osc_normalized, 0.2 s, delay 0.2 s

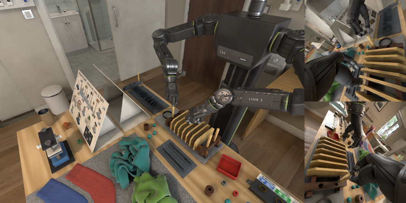R 439 -79 172, 4 7 -100, 57 82 8, 3, tips 13 30 104, 20 44 105, 5 48 105, -8 36 47, -18 35 43. L 442 71 158, 0 0 -100, -72 70 0, 28, tips 13 -19 105, 20 -59 106, 6 -60 105, -9 -34 55, -18 -32 50. Base. Camera 917 368 734, -46 -61 -65, -79 61 -2

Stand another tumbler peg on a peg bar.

[-0.001, -0.002, -0.004, 0.000, 0.000, 0.000, 1.00, 0.000, 0.000, 0.000, 0.000, 0.000, 0.000, 0.000, 0.000, 0.000, 0.000, 0.000, 0.000, 0.004, -0.006, 0.012, 0.000, 0.000, 0.000, 0.000, 0.000, 0.000, 0.30, 0.000, 0.000, 0.000, 0.000, 0.000, 0.000, 0.000, 0.000, 0.000, 0.000, 0.000, 0.000, 0.000, 0.000, 0.000, 0.000, 0.000, 0.000]
